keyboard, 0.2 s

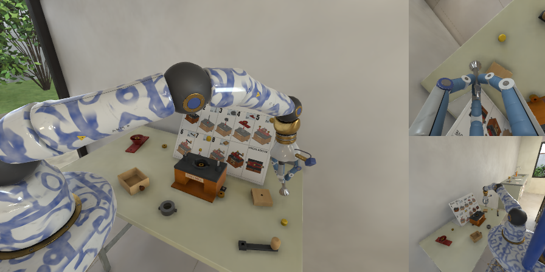R 288 419 499, 17 98 -2, -98 18 6, 6, tips 0 -11 146, 9 5 145, -10 5 146. Base. Camera 530, 2 47 88, 100 -3 0

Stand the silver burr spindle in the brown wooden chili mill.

> r3 w1 x6
